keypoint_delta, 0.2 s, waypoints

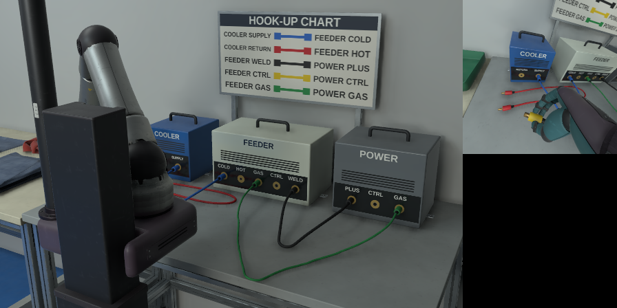R -395 576 1730, -19 93 33, 86 0 51, 13, tips 15 32 124, 24 58 126, 7 60 125, -10 42 56, -22 42 51. Base. Camera 1547, -1 31 95, 100 2 0

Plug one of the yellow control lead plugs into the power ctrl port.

R608460475532500522516500498t502517494i498490496m499492496r500501500l500500500
